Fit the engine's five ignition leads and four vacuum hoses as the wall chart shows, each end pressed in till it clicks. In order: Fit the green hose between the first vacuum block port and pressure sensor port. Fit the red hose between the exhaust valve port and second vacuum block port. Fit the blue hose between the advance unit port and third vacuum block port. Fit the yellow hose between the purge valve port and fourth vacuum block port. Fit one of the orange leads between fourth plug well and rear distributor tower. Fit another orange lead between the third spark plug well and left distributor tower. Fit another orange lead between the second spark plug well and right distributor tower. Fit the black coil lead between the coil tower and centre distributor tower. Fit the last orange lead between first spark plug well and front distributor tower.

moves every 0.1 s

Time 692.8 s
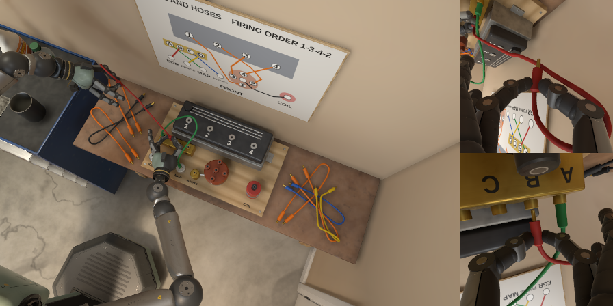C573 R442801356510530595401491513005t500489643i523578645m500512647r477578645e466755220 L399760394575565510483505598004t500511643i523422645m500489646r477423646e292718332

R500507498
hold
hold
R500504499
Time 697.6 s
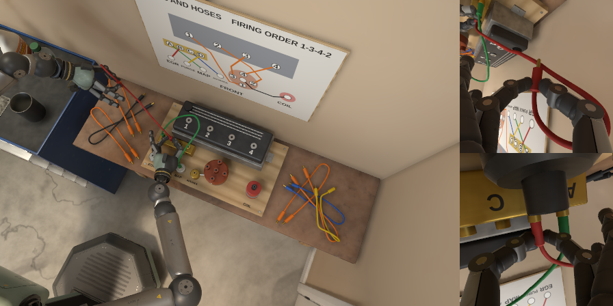C573 R443805356510529595401491513007t500490642i523578645m500514648r477578645e465757221 L399760393575565510483505598004t500511643i523422645m500489646r477423646e292718332

Rm500499499
Rt500499500m500499499
Rt500497500m500500499
Rt500490501i500508496m500506499r500508496
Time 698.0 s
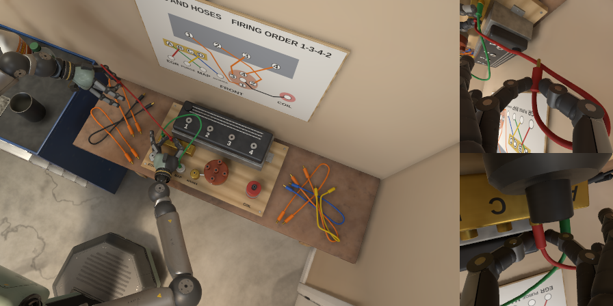C573 R443806356510530595401491514011t500488642i523578645m500517648r477578645e465757221 L399760394575566510483505598004t500511643i523422645m500489646r477423646e292718332

Rt500487502i500514492r500514492
Rt500490502i500514492m500505499r500514492
R498499499t500495502i500513491m500502500r500513491
Ri500512491m500499500r500510493
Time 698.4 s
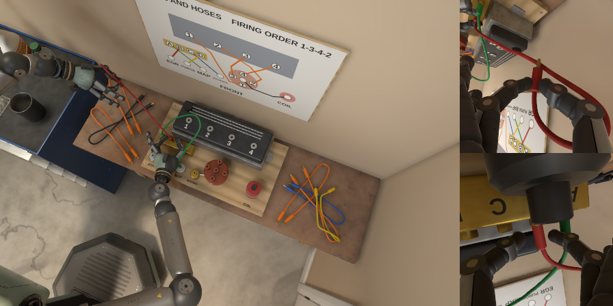C573 R443806356511530595401491514027t500478644i523592637m500522647r477592637e465757221 L400760394575566510483505598004t500511643i523422645m500489646r477423646e292718332

R498498498i500510492m500499500r500508495
R494491490r500505497
R490482481r500505496
R486469478e508485485
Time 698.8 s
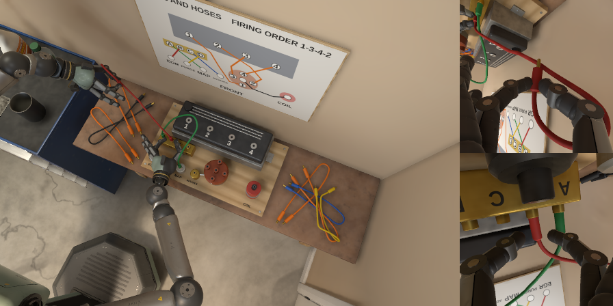C573 R441802352510530595401491514026t500477645i523602630m500521647r477600632e466755217 L400760394575566510483505598004t500511643i523422645m500489646r477423646e292718332

R483459480i500501499r500503497
R482452483499499500500
R483450484497498500500r500504497
R486450482493496502500
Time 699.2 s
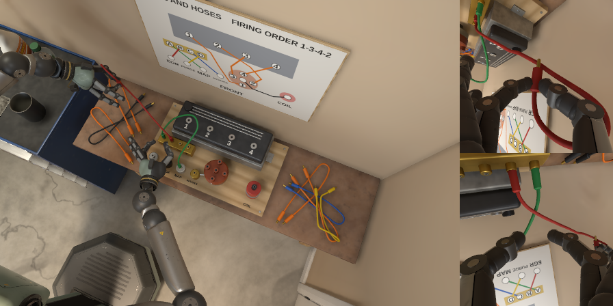C573 R434784344509532594401491512026t500477645i523602629m500521647r477600631e469747211 L399760393575566510483505598004t500511643i523422645m500489646r477423646e292718332

R488450479489493503500r500503498 L497499499
R491451475485491504500e506461492 L501503489501501500500
R493452473483490504500 L506508478500503500500
R495455473483491504500r500499501 L511514467500504500500t500464474m500553450
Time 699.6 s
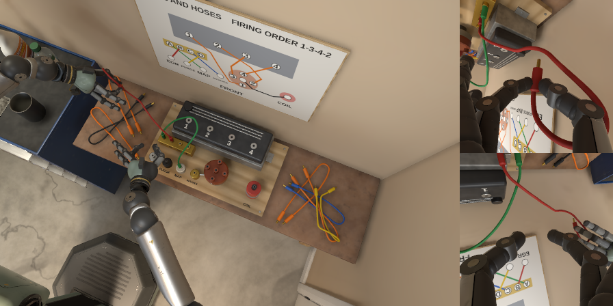C573 R430763334496549587401487503026t500477645i523602629m500521647r477603629e472731206 L401762389575566508485505599004t500511643i523422645m500489646r477423646e290720332

R497460474484492504500 L515517460500505500500t500468479i500502501m500549459r500503501
R497466478487494504500 L518520455500507500500t500473484i500504502m500544468r500505502
R496472483491496503500 L519520454500508500500t500478488m500538475r500506502
R497483490495497501500 L519521453500508500500t500482491i500502500m500532481r500503501
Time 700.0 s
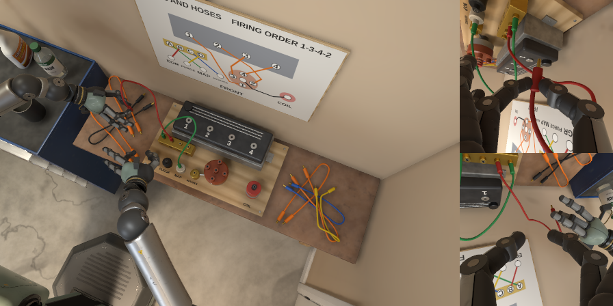C573 R429749324486563576402482497026t500477645i523603629m500521647r477602629e471722206 L409770371575566501494504600005t500511643i523425647m500489647r477427647e288726333

L518521454500508500500i500499499r500499499e507511499
L517524454500508500500r500496499
R498499500 L517526455500507499500
L514528461500506499500
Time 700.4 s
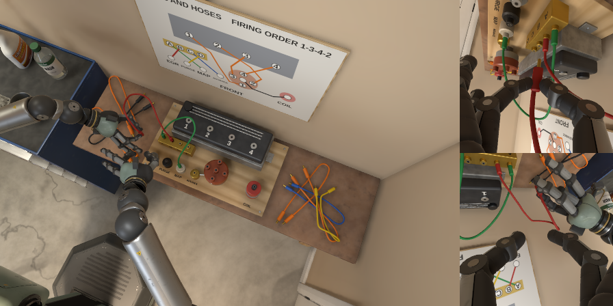C573 R429747323485564575402482496026t500477645i523603629m500521647r477602629e471721206 L417781351575566493505504600006t500512644i523424646m500489647r477424646e290733333

L511530469500504499500i500499499r500498499
L505531482500502500500
L501529493
L499517499
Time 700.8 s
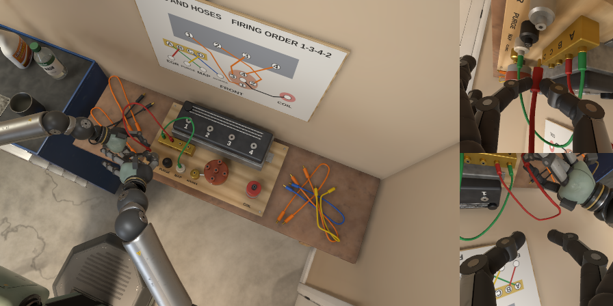C573 R429747323485564575402482496026t500477645i523603629m500521647r477602629e471721206 L420794342575566490509504599006t500512644i523424645m500489647r477423645e293740332

hold
hold
hold
L498499500
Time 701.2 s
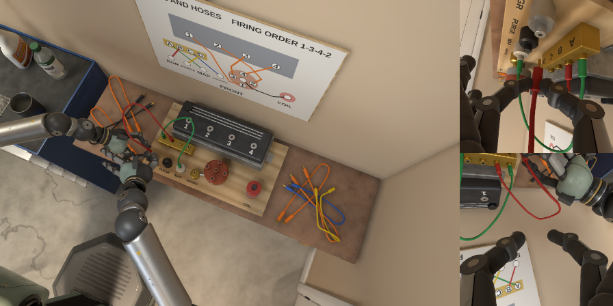C573 R429747323485564575402482496026t500477645i523603629m500521647r477602629e471721206 L420795343575565490509504599006t500512644i523423645m500489647r477423645e293741331

hold
hold
L498499500
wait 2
L499499500
hold
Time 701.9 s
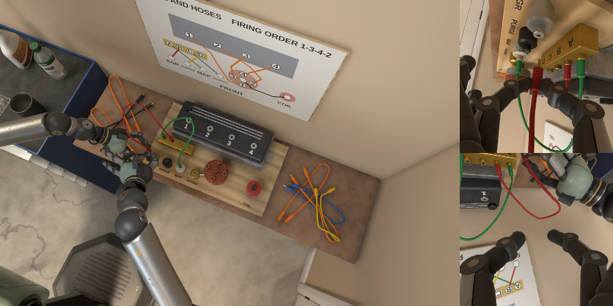C573 R429747323485564575402482496026t500477645i523603629m500521647r477602629e471721206 L420795343575565490509504599006t500512644i523423645m500489647r477423645e293741331

L499502499500500502500
L499507498499500507500
L499511497498500509500
L500512497
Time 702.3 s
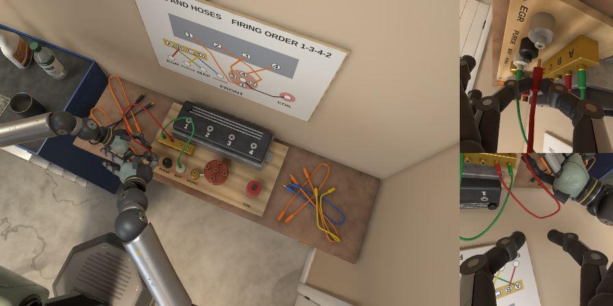C573 R429747323485564575402482496026t500477645i523603629m500521647r477602629e471721206 L420799342569572489509507599006t500512644i523423645m500489647r477422645e297740331

L499511499
hold
hold
Lt500480490i500499500m500531482
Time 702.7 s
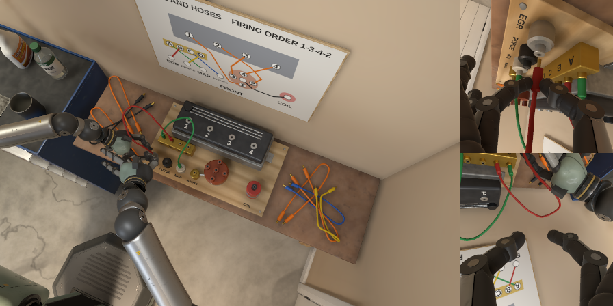C573 R429747323485564575402482496026t500477645i523603629m500521647r477602629e471721207 L420802342569572489509507599006t500512644i523423645m500489647r477422645e298741330

hold
hold
L498499499
L498499499
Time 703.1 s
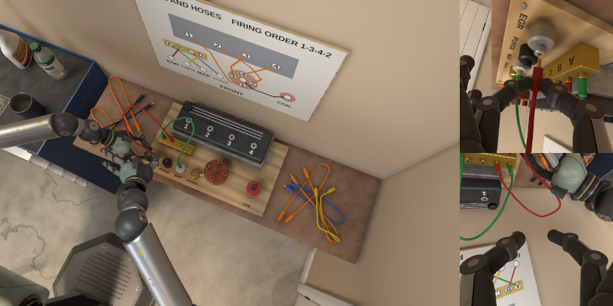C573 R429747323485564575402482496026t500477645i523603629m500521647r477602629e471721206 L420802342569572489509507599006t500512644i523422645m500489647r477422645e298741330

L499499499
hold
hold
hold
L498500499
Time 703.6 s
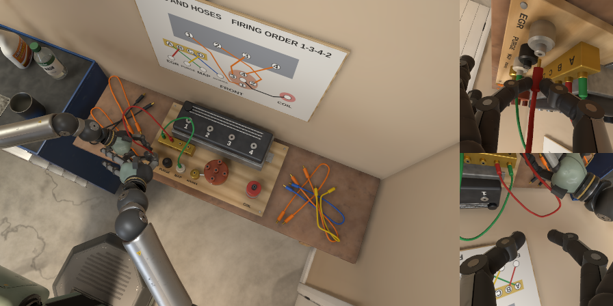C573 R429747323485564575402482496026t500477645i523603629m500521647r477602629e471721206 L420802342569572489509507599006t500512644i523422645m500489647r477422645e298741330

L497502499499500499500
L497504499
L498505499
L499505499
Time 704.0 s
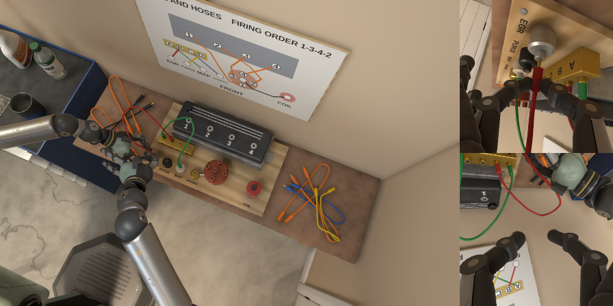C573 R429747323485564575402482496026t500477645i523603629m500521647r477602629e471721206 L420804342569571488509508599006t500512644i523422645m500489647r477422645e297742330

L499505499
L498504499
Lt500478488m500534479
Lt500474485m500539473
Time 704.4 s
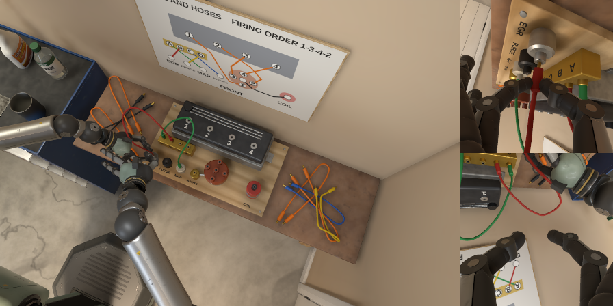C573 R429747323485564575402482496026t500477645i523603629m500521647r477602629e471721206 L420805342570571488509508599005t500512644i523422645m500489647r477422645e297743330

Lt500471482m500544467
Lt500467479m500548461
Lt500465476m500550456
L500502499t500462472m500553449
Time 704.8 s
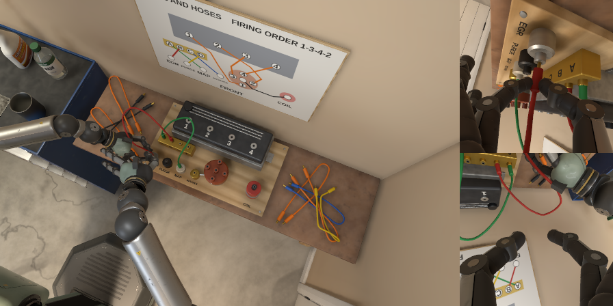C573 R429747323485564575402482496026t500477645i523603629m500521647r477602629e471721207 L420805342570571488509508599005t500511643i523422645m500489647r477422645e297743330

L500504499m500554448
L499508499
L498513499
L497515499
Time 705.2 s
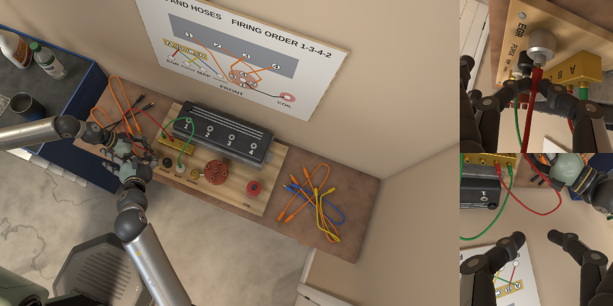C573 R428747323485564575402482495026t500477645i523603629m500521647r477602629e471721207 L421806342570570488509507599004t500510642i523422645m500489647r477422645e298744330

L497517499
hold
L498515499500500502500
hold
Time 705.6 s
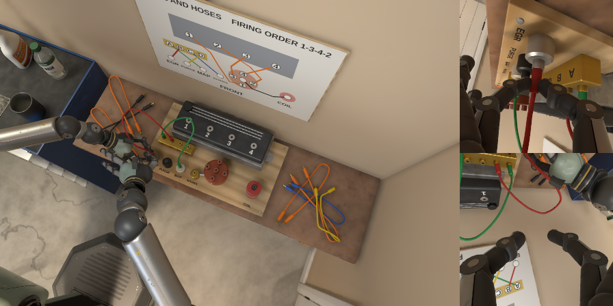C573 R428747323485564575402482496026t500477645i523603629m500521647r477602629e471722207 L420807342570570489509507599004t500510642i523422645m500488647r477422645e298745330

L498510498
L498505498
L499502498
L499501498
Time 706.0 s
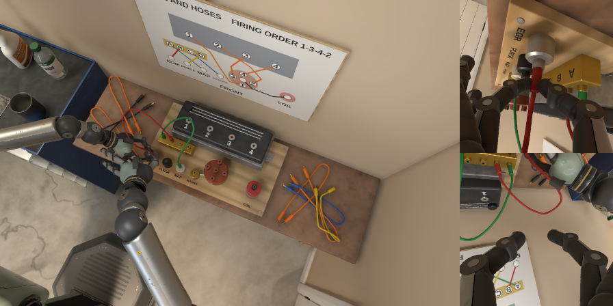C573 R429747323485564575402482496026t500477645i523603629m500521647r477602629e471722207 L420807342570571488509508599004t500510642i523422645m500489647r477422645e298745330

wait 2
Lt500475485m500542470
Lt500494497m500512495
Lt500501500m500500501
hold
Lm500499500
Lt500500499
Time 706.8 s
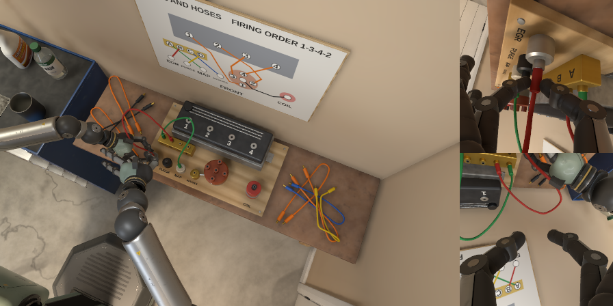C573 R429747323485564575402482496026t500477645i523603629m500521647r477602629e471721206 L420807342569571489509507599009t500513643i523422645m500486648r477422645e298744330

Lt500503500m500497499
Lt500510501i500490495m500492499r500490495
Lt500513502i500484491m500491499r500484491
L499499499t500512502i500481489m500494499r500480488
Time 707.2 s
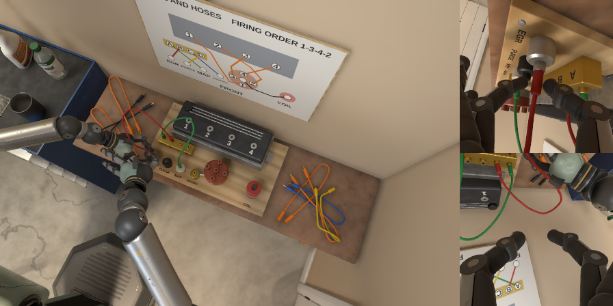C573 R429747323485564575402482496026t500477645i523603629m500521647r477602629e471721206 L420808342569571488509507599021t500519643i523415642m500481647r477415642e298745330

Lt500505502i500485490m500498500r500487491
Lt500500501i500490492r500490492
Li500494495m500501500r500494495
Lt500498500r500495496
